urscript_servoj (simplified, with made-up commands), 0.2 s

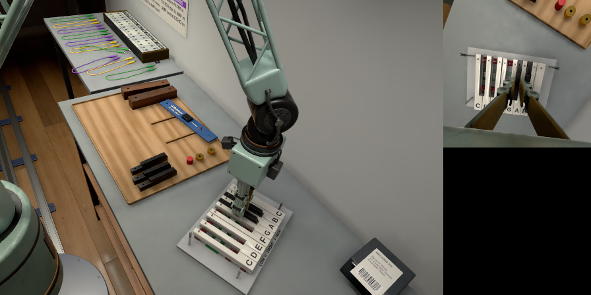R joints 33 30 120 0 30 41, 565 -346 70, 0 0 -100, 96 26 0, 12. Torso joints 25. Base. Camera 142 -604 732, 55 48 -69, 74 -66 13
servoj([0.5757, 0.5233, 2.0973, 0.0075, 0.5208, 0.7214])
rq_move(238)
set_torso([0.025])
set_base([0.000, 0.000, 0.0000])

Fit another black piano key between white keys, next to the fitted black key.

rq_move(216)
set_base([0.000, 0.000, -0.0002])
